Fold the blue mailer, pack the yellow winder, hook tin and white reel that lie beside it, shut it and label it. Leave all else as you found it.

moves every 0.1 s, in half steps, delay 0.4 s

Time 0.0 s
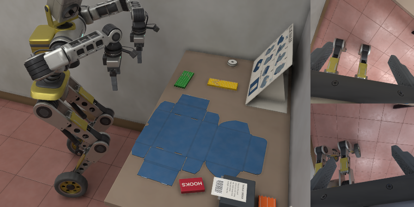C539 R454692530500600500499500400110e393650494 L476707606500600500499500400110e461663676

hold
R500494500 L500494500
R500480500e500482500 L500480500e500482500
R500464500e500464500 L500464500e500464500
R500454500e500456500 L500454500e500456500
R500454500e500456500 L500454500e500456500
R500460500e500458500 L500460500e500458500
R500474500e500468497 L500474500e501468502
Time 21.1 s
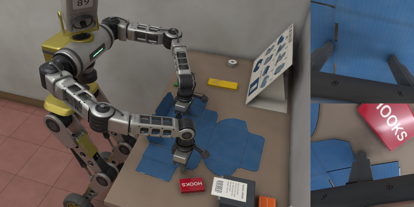C539 R521744454500600501460501409000e450679459 L527745525501600500457500410109e516677596

R505486506
R506472508
R509462514
R512458521
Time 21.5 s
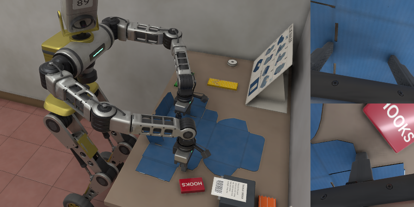C539 R522746456500600500459500409000e451680460 L527745525501600500457500410109e516677596

R517458533
R521460542
R525468552
R528480560
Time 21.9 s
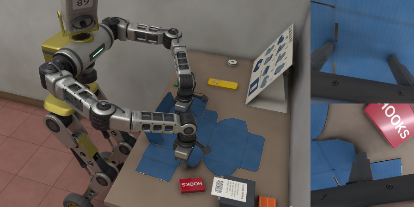C539 R522740457500600499459499409000e451677459 L527745525501600500457500410109e516677596

R531496563509498498500
R530502558513500494500
R527514555515500493500
R525526552515500493500
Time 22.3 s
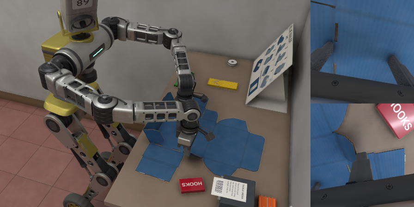C539 R525730464500600499459499409000e454672462 L527745525501600500457500410109e516677596

R522540546512500495500
R519548539510500497500
R514552530
R511550520
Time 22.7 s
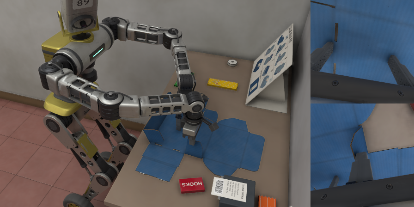C539 R531730476503600506460506409000e458673467 L527745525501600500457500410109e516677596

R508532509
R502506499
R488468489493500504500
R472440484484500508540 L496526501
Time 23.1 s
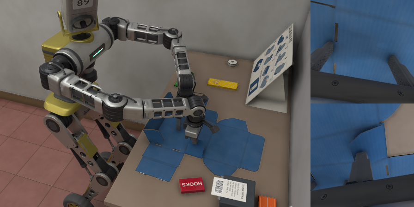C539 R535739486507599514460516410000e460679472 L527745525501600500457500410109e516677596

R447454502481500508540 L498504501
R429488527484500508540 L499480508501502502460
R427518544489500506537 L503470544497502503460
R439532555e484502480 L506472586493500504460
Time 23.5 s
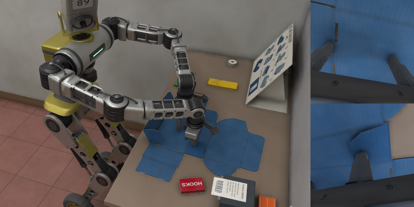C539 R534740487506599512460513409000e460679472 L527745525501600500457500410109e516677596

R459542551 L508482605491498505460
R477542535 L507484606493498504460e494486619
R488538517 L501486605493498504471e483488618
R498530507 L491488603493498504500e473496612
